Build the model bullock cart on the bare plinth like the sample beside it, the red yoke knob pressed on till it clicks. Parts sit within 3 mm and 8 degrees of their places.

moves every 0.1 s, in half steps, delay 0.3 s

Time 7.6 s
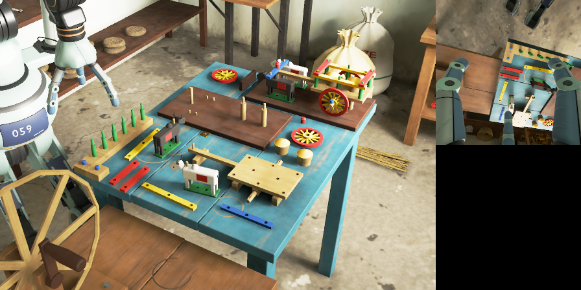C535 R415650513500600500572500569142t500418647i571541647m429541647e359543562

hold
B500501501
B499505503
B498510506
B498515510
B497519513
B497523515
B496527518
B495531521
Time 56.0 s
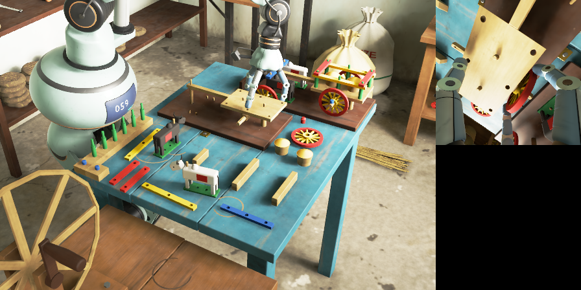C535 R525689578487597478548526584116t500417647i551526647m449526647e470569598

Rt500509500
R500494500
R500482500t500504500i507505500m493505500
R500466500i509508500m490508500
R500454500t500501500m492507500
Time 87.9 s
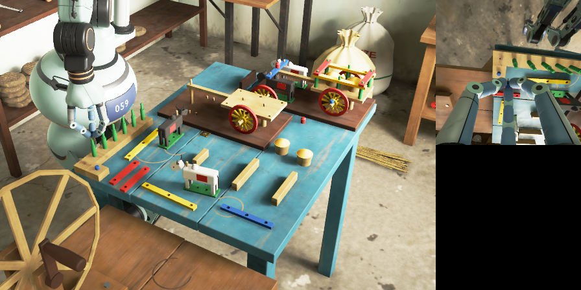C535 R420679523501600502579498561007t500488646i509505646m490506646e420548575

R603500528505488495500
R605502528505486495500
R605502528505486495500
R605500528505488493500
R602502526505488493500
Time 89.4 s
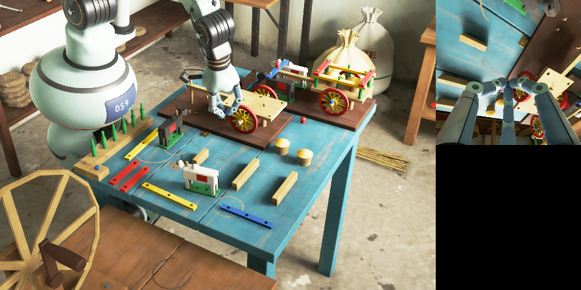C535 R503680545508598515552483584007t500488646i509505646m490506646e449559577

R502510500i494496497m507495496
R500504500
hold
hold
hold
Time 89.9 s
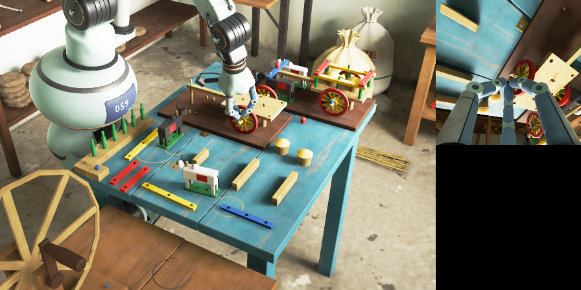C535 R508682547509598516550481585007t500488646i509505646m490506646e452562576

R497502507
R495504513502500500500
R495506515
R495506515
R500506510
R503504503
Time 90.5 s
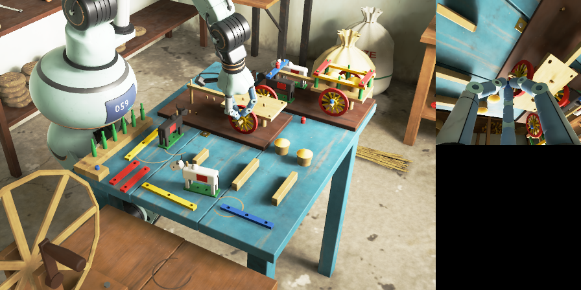C535 R508683549510598517550481585007t500488646i509505646m490506646e452561577

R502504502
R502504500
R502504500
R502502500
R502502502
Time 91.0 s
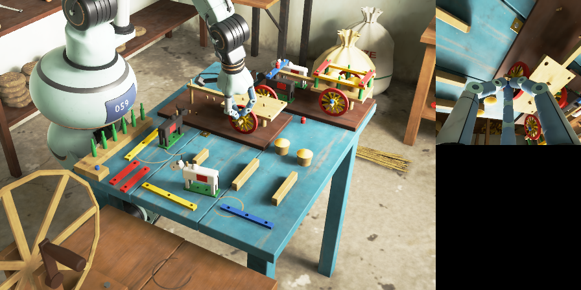C535 R508684551510598517550480585007t500488646i509505646m490506646e453562577

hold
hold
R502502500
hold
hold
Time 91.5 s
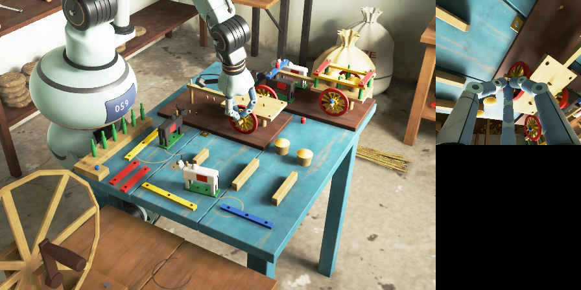C535 R508685551510598517550480585007t500488646i509505646m490506646e453562577

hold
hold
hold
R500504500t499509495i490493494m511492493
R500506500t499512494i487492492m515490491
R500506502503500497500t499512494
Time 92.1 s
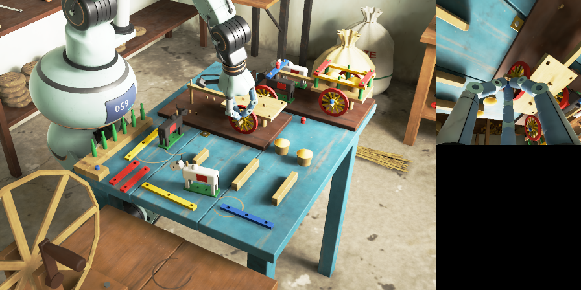C535 R508685551510598517550480585007t500488646i509505646m490506646e453562577

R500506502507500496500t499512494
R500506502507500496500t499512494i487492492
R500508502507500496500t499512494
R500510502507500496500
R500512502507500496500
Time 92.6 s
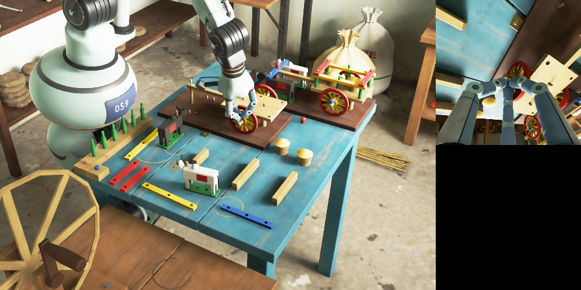C535 R509686551512597521549476584006t500489646i509505646m490505646e454563575

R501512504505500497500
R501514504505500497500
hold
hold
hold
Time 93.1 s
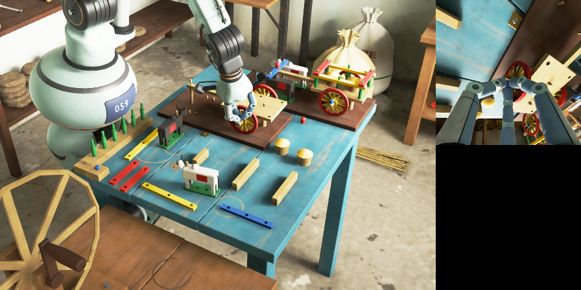C535 R508687551516595526548470582005t500489646i509505646m490505646e454564573

R500504502t500506497i493496496m508495496
R500500500t500501500i499500500m501500500
R500500500t500498500i502501500m498501500
R500500500t500498500
R500500500
R500496498
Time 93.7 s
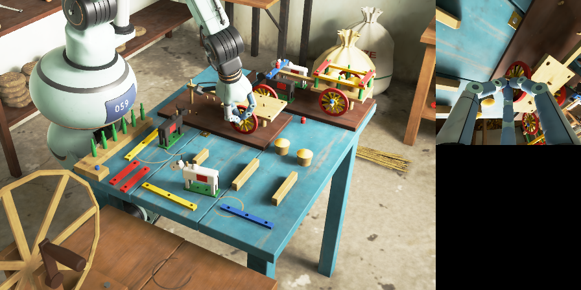C535 R508687551516595526548469582008t500488646i510506646m489506646e453564573

R500492498
R500490498
R500486500497500503500
R500486502491500506500i501501500
R503486503489500507500t500499500i502501500m499501500
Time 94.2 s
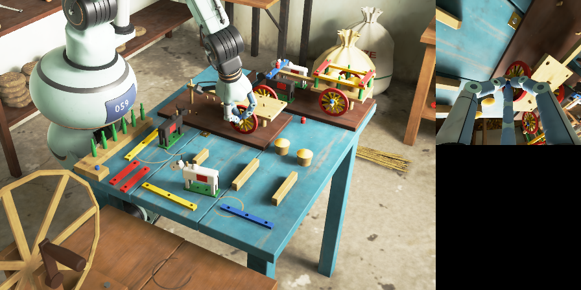C535 R508686550516595527548469582011t500486646i511506646m488507646e453564573

R502488502491500504500
R500492500495500503500i501501501
Ri501501501
R500500500t500499501
hold
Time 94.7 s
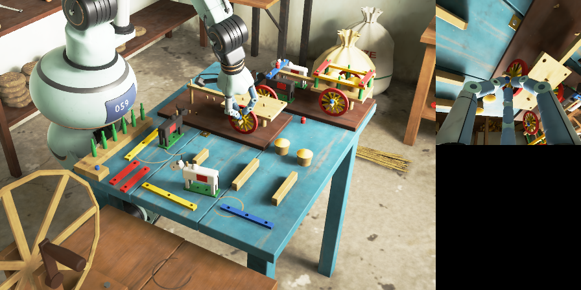C535 R508683550512597520549477584013t500485646i513507646m487507646e452561577

hold
hold
hold
R498500500
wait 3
R500502502t500506500i496497500m503498501
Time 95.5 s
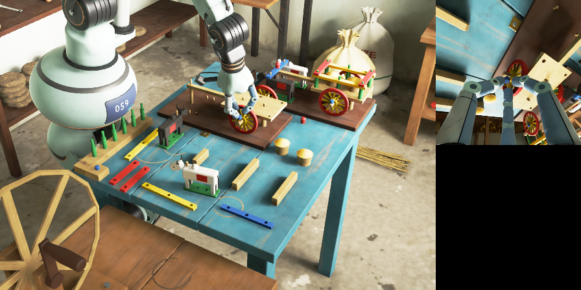C535 R508682550511597519550478584014t500484647i513508647m487507646e452561577

R500504502
R500506500t500506500i495497500m504498500
R500506500t500506500i495497500m505497500
R502508502t500506500i495498500m505497500
R502510502i495497500m505497500
R500510502t500503498i496498498m503498498
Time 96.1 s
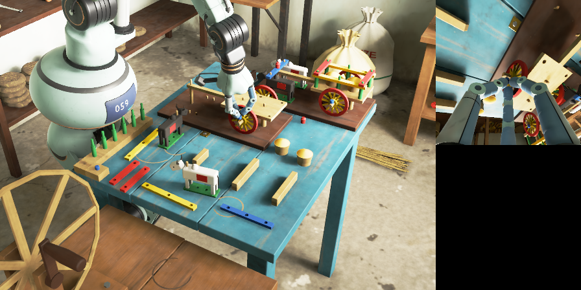C535 R508684551511597519550478584003t500492647i508505647m491505647e452562577

R501512504t500509494i489493492m511494492
R501516504t500520487i476485480m524486481
R503518503t500529479i466479466m534480467
R501520504t500530477i465478463m536478463
R501524504
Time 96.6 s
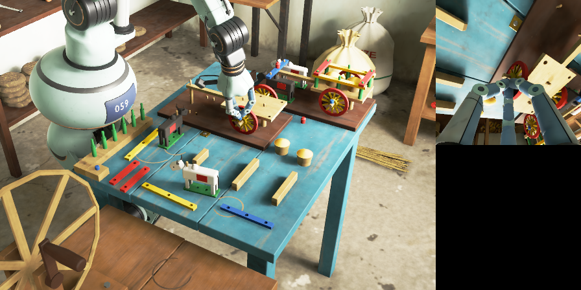C535 R508685551511597519549478584000t500495646i505504647m493505647e453562576

R501526506
R501526506
R501522506
R501520506
hold
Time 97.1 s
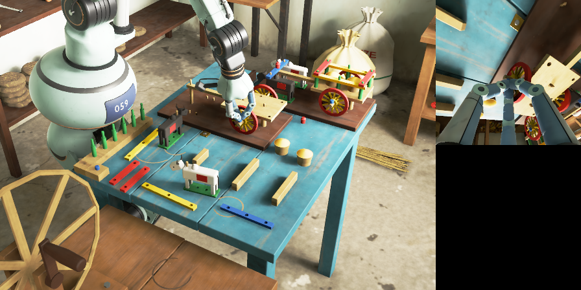C535 R508687551512597520549477584000t500496645i505504647m493504647e454563575

hold
hold
hold
hold
R501506504t500526481i468480468m533480468
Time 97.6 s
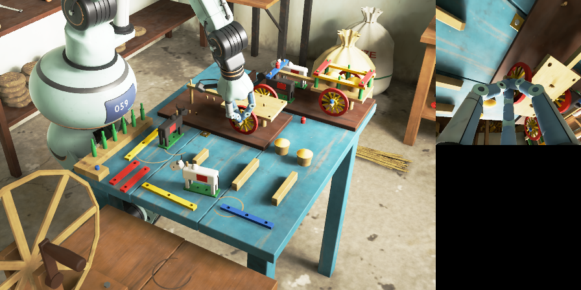C535 R508687551512597520549477584000t500496645i505505647m493505647e454564575

R498492502t500512491i481488484m519488484
R498476498t500495499i500499497m501499497
R497464497t500489501i508503500m494503500
R497468497
R499480496
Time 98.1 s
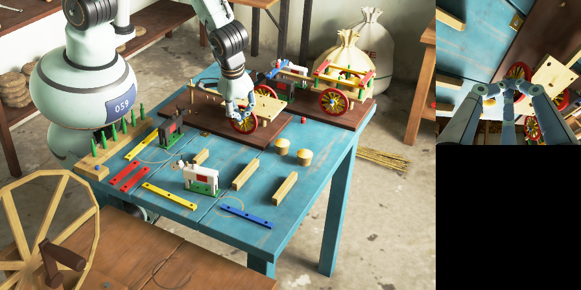C535 R508685551511597520549477584000t500494645i506504646m494504646e453562576

R500490498
hold
Rm499500500
hold
hold
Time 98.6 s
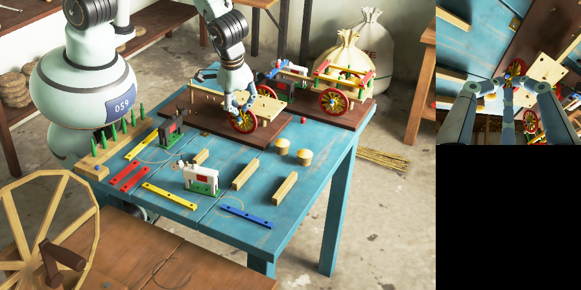C535 R508680550511597519550478584014t500485646i513508647m488507647e451560578

R482500492500510502500t500496500i503502500m496502500
R459500483501522506500
R432500472500538510500
R414500466499550513500i502501500
R401500461499556513500
R396500458499558513500
